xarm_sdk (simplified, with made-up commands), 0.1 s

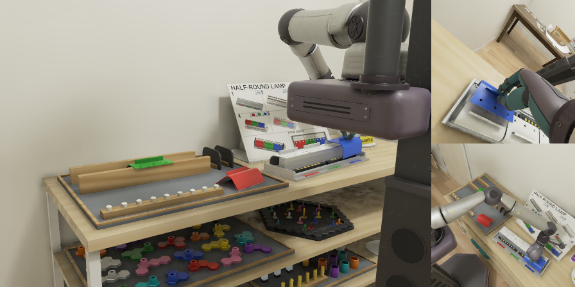R 440 -416 95, 1 -5 -100, -99 -12 0, 0, tips 15 39 124, 24 53 126, 6 53 125, -10 43 56, -22 42 51. Base. Camera -451 721 369, 82 -53 -22, -55 -84 1
arm.set_servo_cartesian([440.4, -416.0, 95.4, -179.9, -2.7, -83.1])
arm.set_gripper_position(0)
arm.move_thumb(14.9, 38.6, 124.2)
arm.move_index(23.8, 52.8, 125.7)
arm.move_middle(5.9, 53.2, 125.4)
arm.move_ring(-10.0, 43.1, 55.6)
arm.move_little(-21.8, 41.6, 50.8)
base.move(0.0, 0.0, 0.0)

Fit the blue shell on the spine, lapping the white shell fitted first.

arm.set_servo_cartesian([440.5, -415.6, 93.7, -180.0, -2.6, -83.2])
arm.move_thumb(16.1, 51.1, 120.2)
arm.move_index(22.5, 46.3, 123.5)
arm.move_middle(5.5, 47.4, 122.6)
arm.move_ring(-10.3, 42.6, 55.6)
arm.move_little(-21.2, 41.1, 51.7)
